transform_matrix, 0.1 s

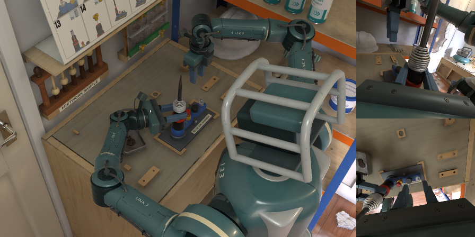R 453 -309 1074, -1 0 -100, 2 -100 0, 36. L 422 -182 1027, -53 -85 -8, -85 53 0, 34. Base. Camera -122 599 2101, 38 -53 -76, -79 -61 4
right matrix: 1.000 0.017 -0.010 0.453 0.017 -1.000 0.004 -0.309 -0.010 -0.004 -1.000 1.074; gripper: 0.036
left matrix: -0.041 -0.850 -0.526 0.422 -0.072 0.527 -0.847 -0.182 0.997 0.004 -0.083 1.027; gripper: 0.034
base: 0.000 0.000 0.000

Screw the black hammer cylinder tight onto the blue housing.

right matrix: 1.000 0.017 -0.010 0.454 0.017 -1.000 0.004 -0.309 -0.010 -0.004 -1.000 1.074
left matrix: -0.051 -0.757 -0.652 0.421 -0.065 0.654 -0.754 -0.181 0.997 0.004 -0.083 1.027; gripper: 0.026
